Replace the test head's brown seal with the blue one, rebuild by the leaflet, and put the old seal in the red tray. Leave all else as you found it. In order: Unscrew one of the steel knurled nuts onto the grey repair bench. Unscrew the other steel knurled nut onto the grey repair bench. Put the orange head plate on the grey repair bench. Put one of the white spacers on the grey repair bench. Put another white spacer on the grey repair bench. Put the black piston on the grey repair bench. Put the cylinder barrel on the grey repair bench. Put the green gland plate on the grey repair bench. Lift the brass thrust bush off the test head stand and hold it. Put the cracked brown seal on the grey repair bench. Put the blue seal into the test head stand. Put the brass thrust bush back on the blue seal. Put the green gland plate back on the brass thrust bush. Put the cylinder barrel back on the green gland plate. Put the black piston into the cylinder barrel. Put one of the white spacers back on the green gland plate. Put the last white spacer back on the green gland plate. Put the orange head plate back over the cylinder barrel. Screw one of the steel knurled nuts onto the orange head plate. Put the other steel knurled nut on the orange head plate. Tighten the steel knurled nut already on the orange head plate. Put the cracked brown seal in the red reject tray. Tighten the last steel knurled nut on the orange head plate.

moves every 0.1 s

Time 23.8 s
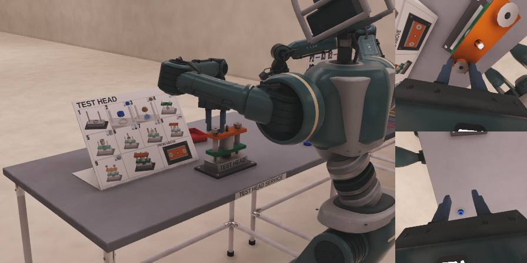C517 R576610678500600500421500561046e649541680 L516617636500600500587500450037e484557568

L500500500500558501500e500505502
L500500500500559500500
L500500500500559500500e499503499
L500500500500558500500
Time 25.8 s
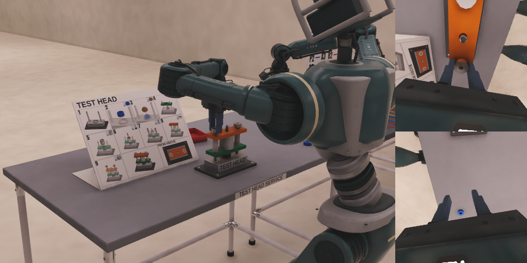C517 R576610678500600500421500561046e649541680 L516617636500600500553500415029e484559568

L500499500500442500500
L500499500500441500500e502493501
L500499500500441500500
L500499500500441500500
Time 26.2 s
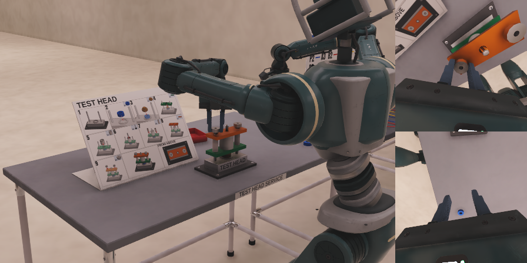C517 R576610678500600500421500561046e649541680 L516617636500600500600500500029e485557568

L500499500500442500500e502492500
L500499500500442500500
L500499500500441500500
L500499500500441500500e502492500
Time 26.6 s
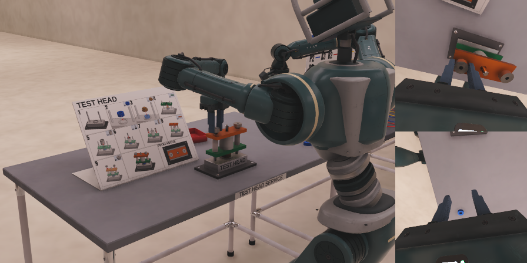C517 R576610678500600500421500561046e649541680 L516617636500600500571500570029e485554568

L500499500500441500500
L500499500500441500500e503491501
L500499500500441500500
L500499500500441500500e503491500
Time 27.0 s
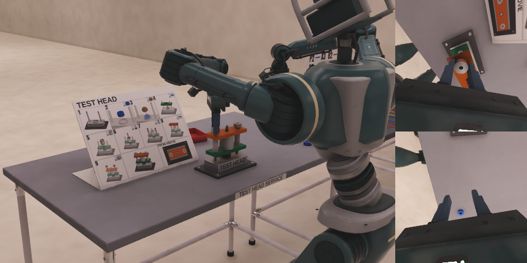C517 R575610678500600500421500561046e649541680 L516617636500600500478500598029e486550568

L500499500500442500500
L500499500500446500500
L500499500501466500500e502493500
L500499501501488500500
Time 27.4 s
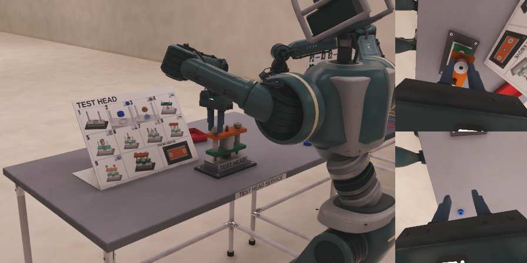C517 R575610678500600500421500561046e649541680 L516617636500600500426500567029e487547568

hold
hold
L500499500500525500510
L500499500500550500508
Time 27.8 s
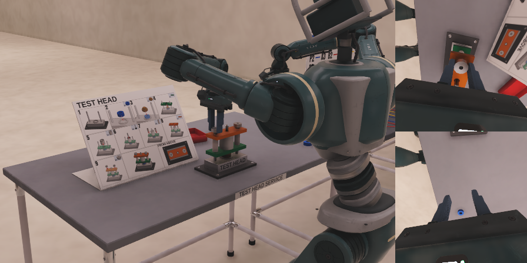C517 R576610678500600500421500561046e649541680 L516617636500600500444500583029e487548568

L500499500500558500500e497508499
L500499500500558500500
L500499500500559500500e498507500
L500500500500559500500
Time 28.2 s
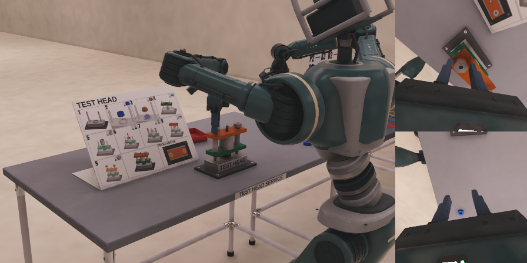C517 R576610678500600500421500561046e649541680 L516616636499600500529500596037e486551568

L500501500500559500500e498507500
L500501500500559500500
L500500500499559500500
L500500500499558500500e499506501
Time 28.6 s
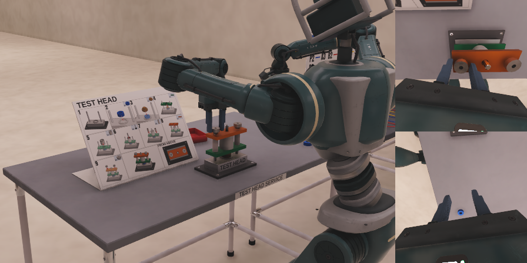C517 R576610678500600500421500561046e649541680 L516616636500600500593500536037e485555568

L500500500500558500500
L501500500500559500500e499504500
L500501500500559500500
L500500500500558500500
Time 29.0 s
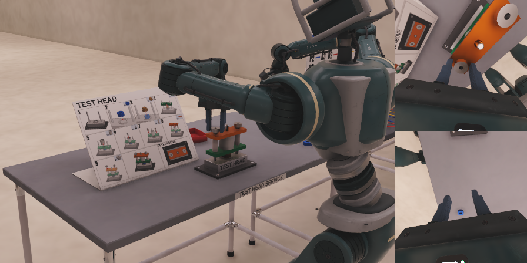C517 R576610678500600500421500561046e649541680 L516617636500600500587500450037e484557568

L500500500500558500500e499504499
L500500500500559500500
L500500500500559500500
L500500500500559500500e499503499
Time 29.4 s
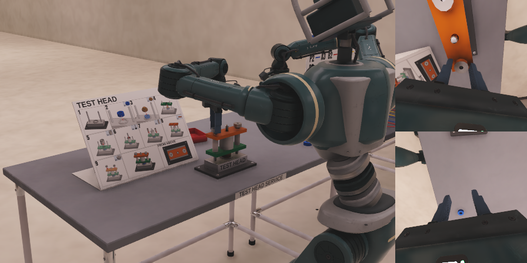C517 R576610678500600500421500561046e649541680 L516617636500600500515500401037e484560568

L500500500500559500500
L500500500501558500500
L500501500501558500500e499503499
L499500499500559500500
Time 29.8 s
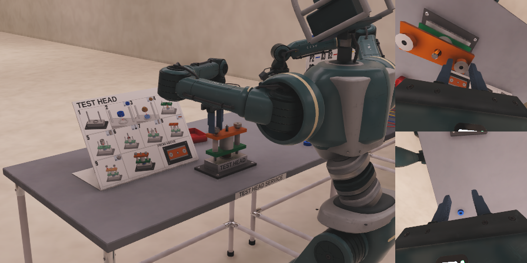C517 R575610678500600500421500561046e649541680 L516617636500600500433500426037e484561568

L500500500500559500500
L500500500500550500463
L500500500500509501500e500497499
L500500500500465500500
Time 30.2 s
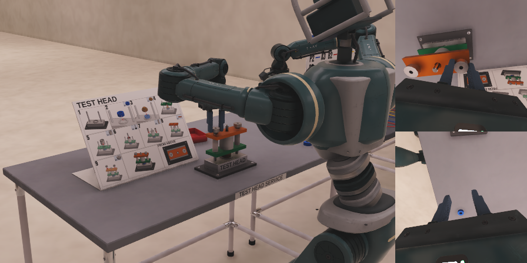C517 R576610678500600500421500561046e649541680 L516617636500600500407500464029e484562568

L500499500500445500500
L500499500500441500500e501496501
L500499500500441500500
L500499500500441500500e501494500
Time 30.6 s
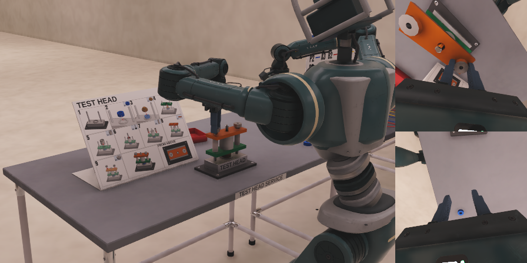C517 R576610678500600500421500561046e649541680 L516617636500600500478500403028e484561568

L500499500500441500500
L500499500500441500500
L500499500500442500500e501493500
L500499500500442500500
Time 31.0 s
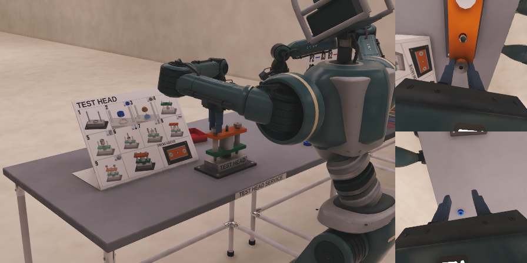C517 R575610678500600500421500561046e649541680 L516617636500600500562500421028e484559568

L500499500500441500500
L500498500500441500500e501493499
L500498500500441500500
L500498500500441500500e502492500
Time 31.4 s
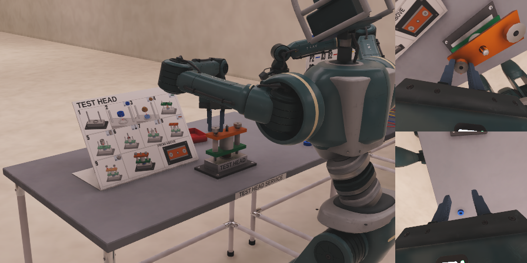C517 R576610678500600500421500561046e649541680 L516616636500600500600500500028e485557568

L500498500500441500500
L500498500500441500500
L500498500500442500500e502492500
L500498500500442500500
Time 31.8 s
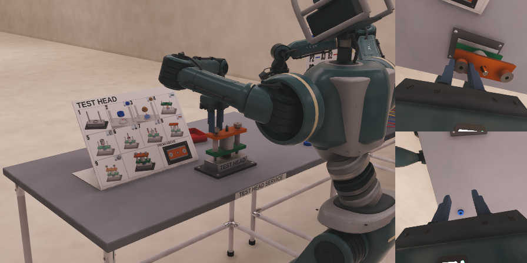C517 R575610678500600500421500561046e649541680 L516616636500600500563500577028e485554568

L500498500500441500500e502491500
L500497500500441500500
L500497500500441500500e503489499
L500497500500441500500
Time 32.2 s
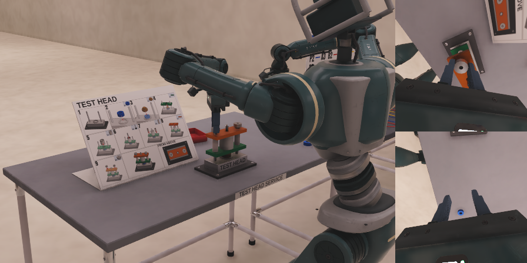C517 R575610678500600500421500561046e649541680 L516616636500600500479500598028e486550568

L500497500500441500500
L500497500500445500500
L500498500500466500500e503492500
hold
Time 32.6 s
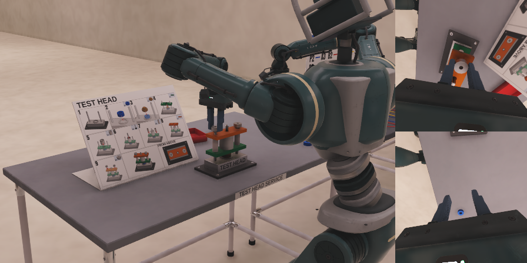C517 R576610678500600500421500561046e649541680 L516615636500600500425500567028e488547568

hold
L500500500500500500500
hold
L500499499500501500500
R497500498 L499494496500505500500
R494499496 L497489490500511500500
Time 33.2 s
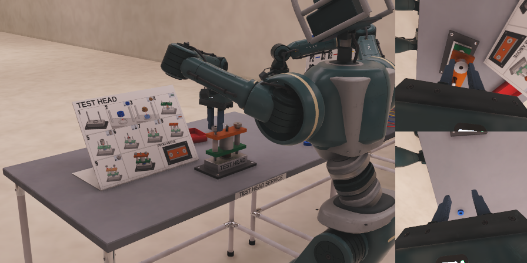C517 R575610678500600500421500561046e649541680 L516615636500600500427500568028e487546567

R490499493 L494492477500525500500
R487499492 L491500466500538500500
R484499490 L490508463500546500500e485509466
R482499488 L490511465499549500500e487510468
